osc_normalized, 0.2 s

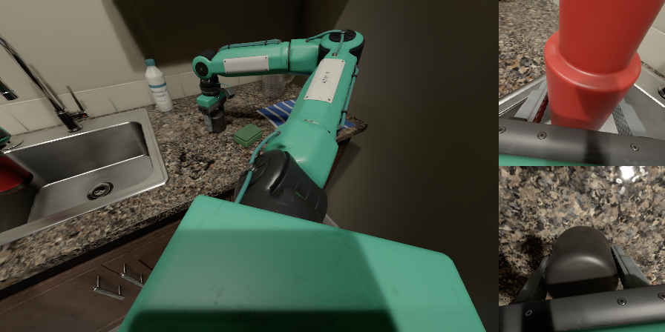R 367 -639 934, 0 0 -100, 21 98 0, 73. L 780 -208 1057, 89 -8 -45, -9 -100 0, 73. Head -74 46. Camera 77 -82 1327, 18 -67 -72, -96 -27 0

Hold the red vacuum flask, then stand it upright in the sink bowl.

[-0.001, 0.004, -0.028, 0.000, 0.000, 0.000, -0.15, 0.024, 0.016, 0.003, 0.000, -0.003, 0.023, -0.15, 0.000, 0.000]
